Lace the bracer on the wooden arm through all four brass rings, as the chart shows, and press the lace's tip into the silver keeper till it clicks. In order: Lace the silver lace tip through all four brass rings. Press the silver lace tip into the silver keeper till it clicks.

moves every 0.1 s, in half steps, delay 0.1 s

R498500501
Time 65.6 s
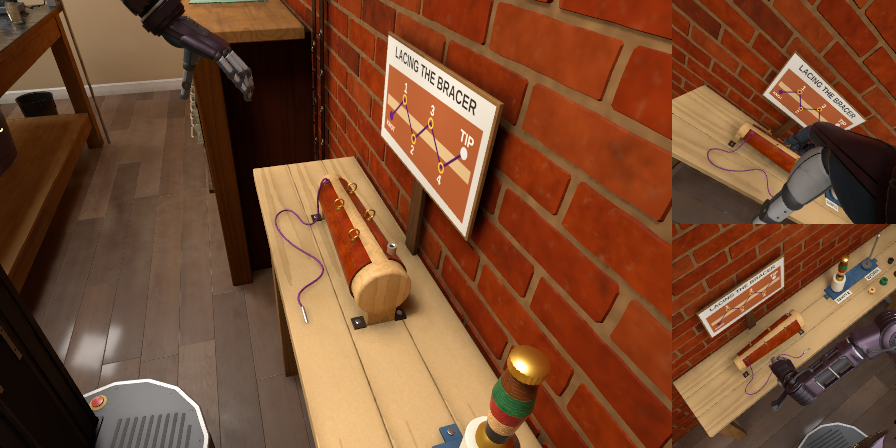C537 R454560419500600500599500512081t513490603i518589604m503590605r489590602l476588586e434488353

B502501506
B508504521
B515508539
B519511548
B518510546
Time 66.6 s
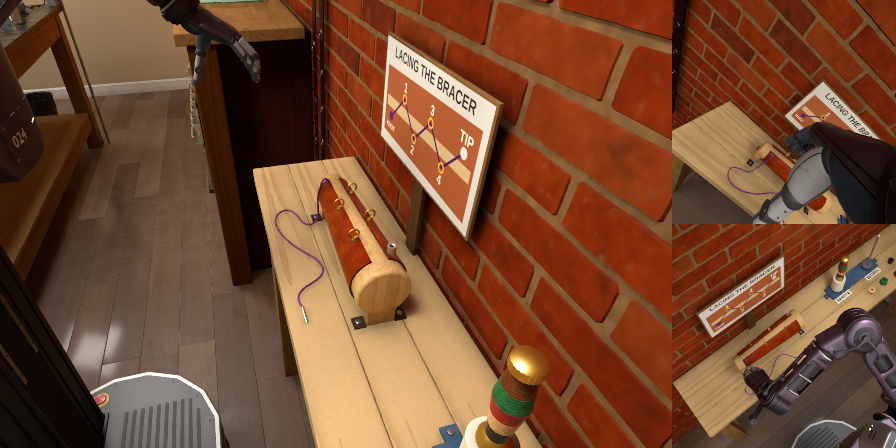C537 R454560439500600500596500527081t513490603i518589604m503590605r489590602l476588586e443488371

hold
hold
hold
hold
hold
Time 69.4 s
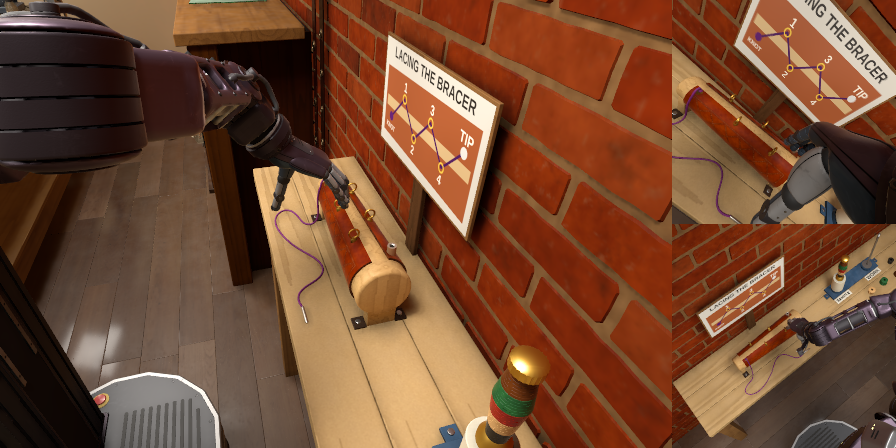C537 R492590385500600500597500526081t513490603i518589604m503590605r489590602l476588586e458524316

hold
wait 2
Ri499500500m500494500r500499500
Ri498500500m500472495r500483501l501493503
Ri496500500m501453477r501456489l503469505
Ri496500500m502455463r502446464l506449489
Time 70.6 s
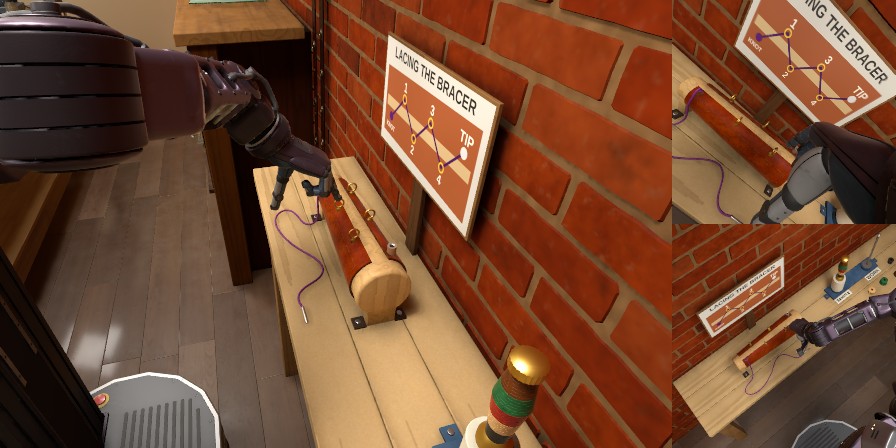C537 R492590386500600500597500526060t513489603i513588604m505536566r491534557l482532553e458524316

R493520494t500510499i499489496
R490542487t500512495i500488492
R488566479t500513488i500491489
R489578476t500511488i501492489
R487586475t500512491i500490493e500548489
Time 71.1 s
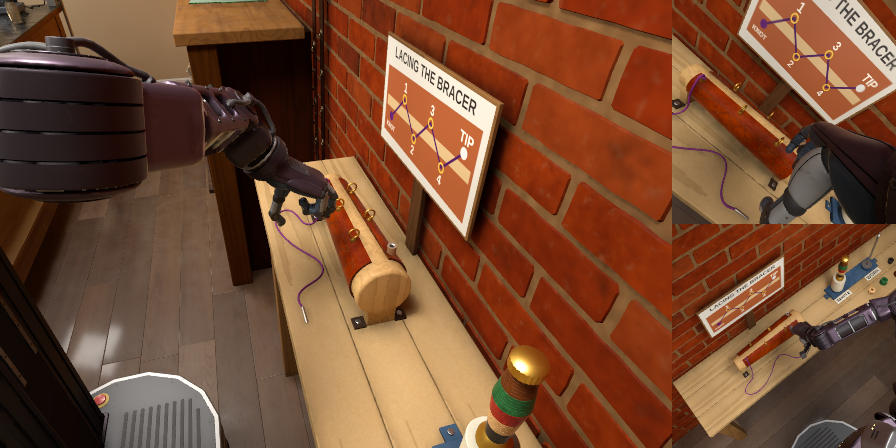C537 R490599382499600500597501526037t513505597i513573597m505537562r491534555l482532550e458528314

R487590477t501511496i501489496e499552494
R488594479t501510499i501491499
R491592480t501510500i501494500
R494588483t500504499i501496499m500500499r500500499l500501499e499552503
R497582488t500498499i501496500m500500501r500500501l500501500e500550509
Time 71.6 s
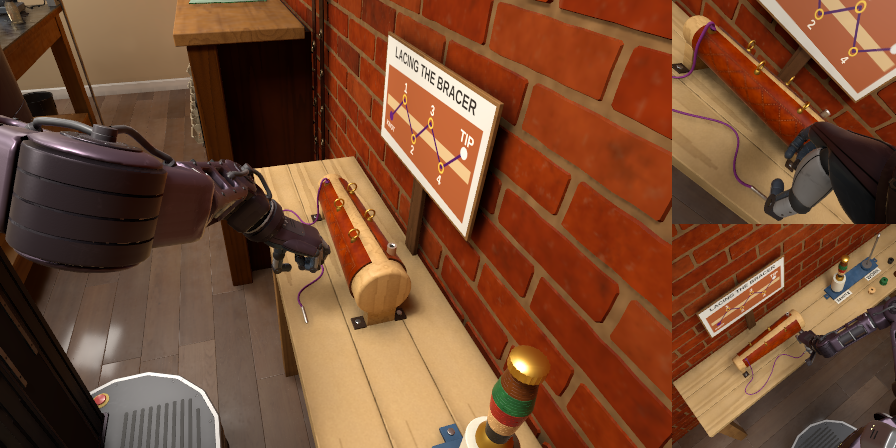C537 R488621377499600500597501526015t514520591i514559592m505537562r491534555l482532550e458542312

R499570494t500503500i500498500m500500501r500500501e501540513
R500558496t500505498i501490497m500500499r500500499l500500499
R501544497t500501500i500497500m500500499r501500500l500499500
R501532502t501502500r501500500
R501516502t501505499i501496499r500500499l501500500
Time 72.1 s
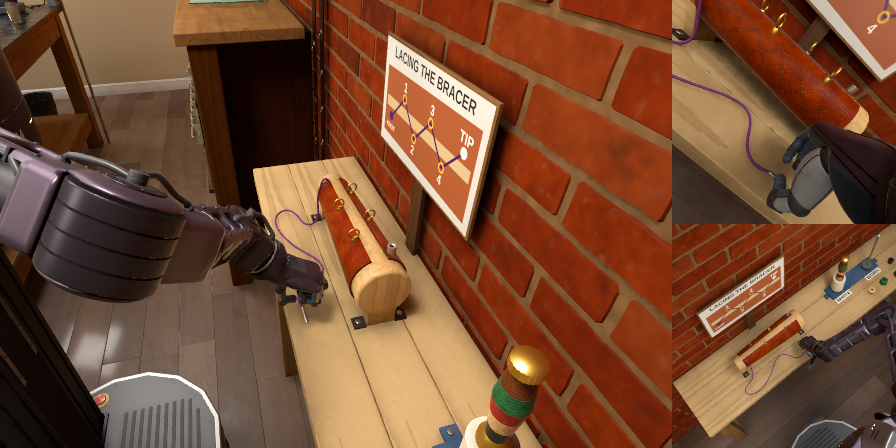C537 R488636375499600500596501526009t514523590i515552590m505537561r492534555l482533550e458551315

Rt501502501i500501501m500500501r499500500
Rt500504498i500496498m501500500r499500499l500500499
Rt500498501i499504502m500500501r500500501l500500501
Ri499503501
Rt500498501l500500501
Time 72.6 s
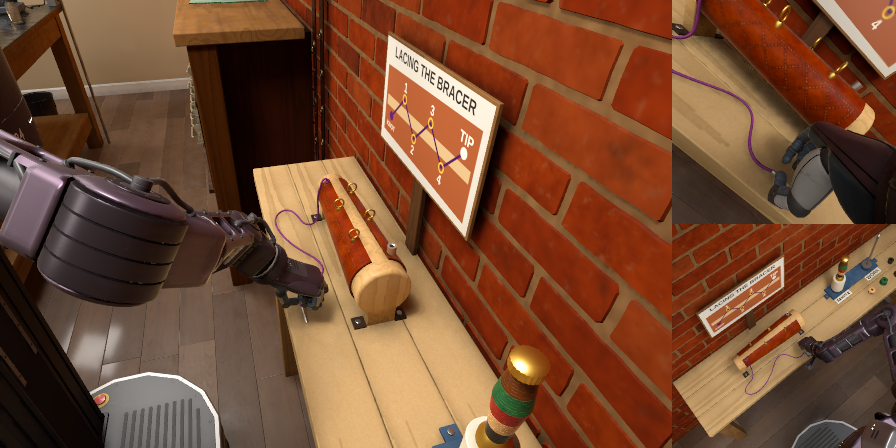C537 R489637375499600500597501526006t515526590i515552591m506536562r492534555l482533550e458553315

Ri500501500
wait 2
R498508501
R498516501
R498518501
R499514503
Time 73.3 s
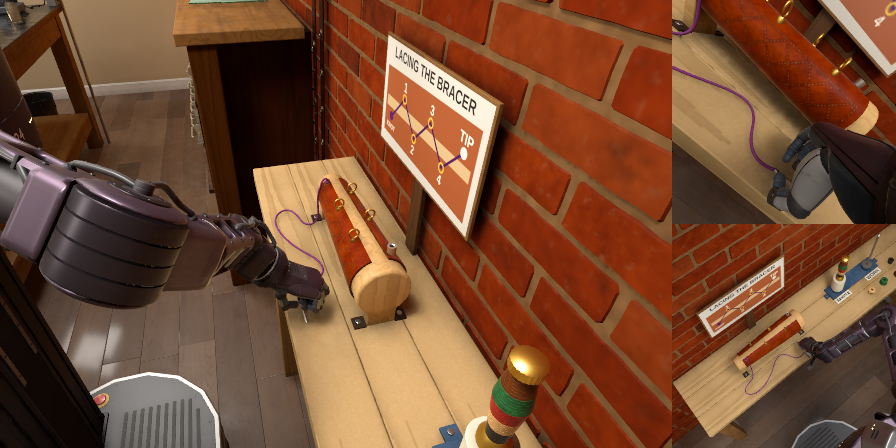C537 R489639375499600500597501526008t515525590i515554592m505537563r492534556l482533550e458554316

R499510503
R499508503
hold
R498502501
hold
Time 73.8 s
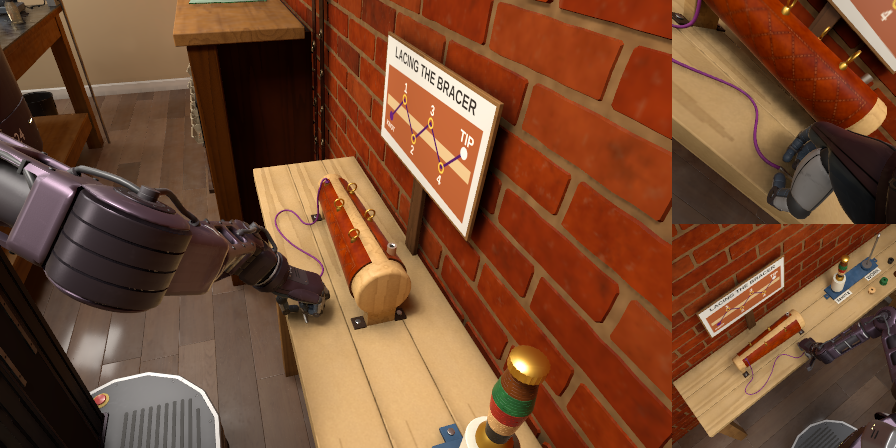C537 R489642375499600500597501526008t515525590i515554591m505537563r492534556l482533550e458556316

hold
hold
R498500501
R498502501
hold
R496502502
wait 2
R500500500t500505500i500496501
R501498497
Ri500496501
Ri501495500
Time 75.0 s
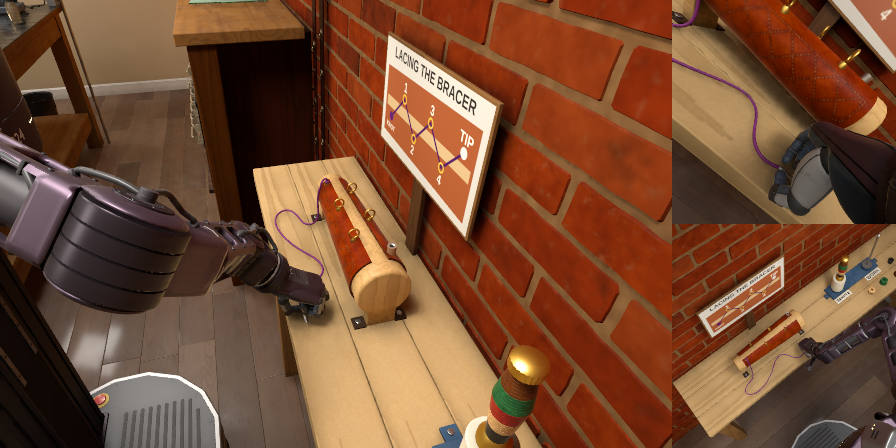C537 R489642375499600500597501526002t515529590i515551592m505536563r492534556l482533550e458556316

Ri501495500
Rt500502500i501495500
Rt500503500i501495500
R499498503t500503500i500496500
R497496503t500501499i500499499
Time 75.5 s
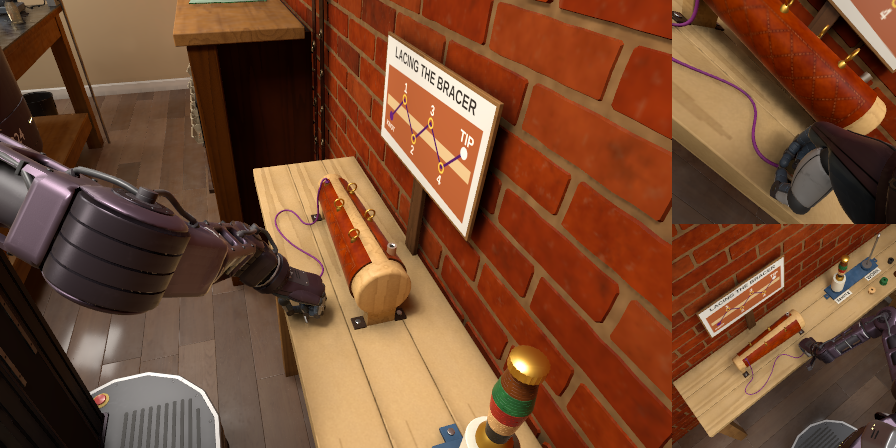C537 R489642375499600500597501526000t515531591i516545592m505536563r492534556l482533550e458556316

R497494503t500503497i500497497m500500498r500500498l500500498
R497488503m500500497
R499482503t501506497i501494497r500500497l501500498
R499474503m500500497l501500498e503480497
R498468501t501507497i501493497m500500497r500500498e502476495
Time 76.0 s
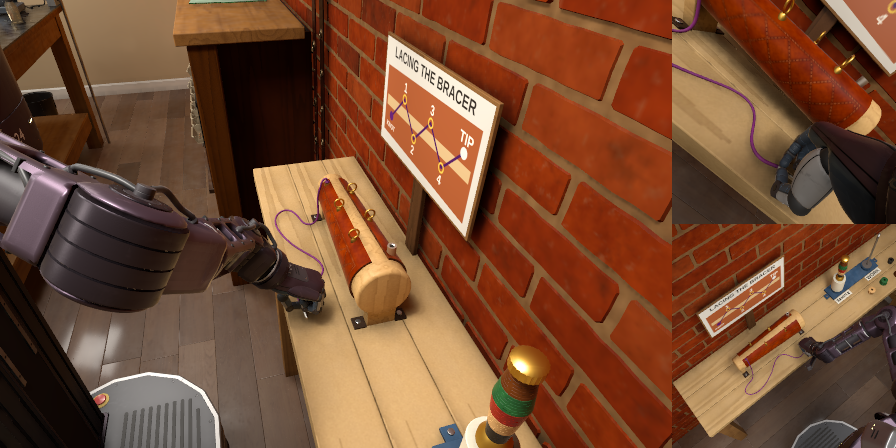C537 R489639375499600500597501526000t515531590i516544591m505537560r492534553l482533548e458555316

R498476501t501508497r500500498l500500498
Rt501509496i502492495m500500497r500500498l500500498
Rr500500498
hold
Rm500500498r500500498l500501498
R497484503
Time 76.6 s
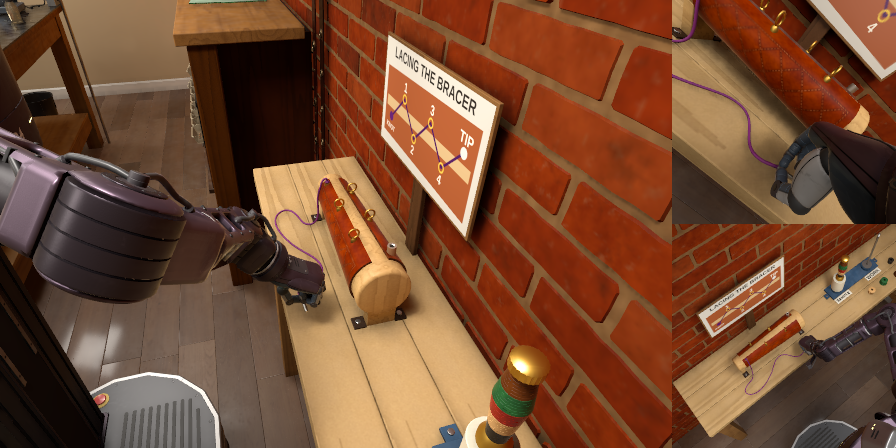C537 R489636375499600500597501526000t515531590i516544592m505537556r492533550l482533545e458551315

R499456507
R499424513m500501498r500501499l500501499
R501400522e504438494
R504388533e509430505
R509392549
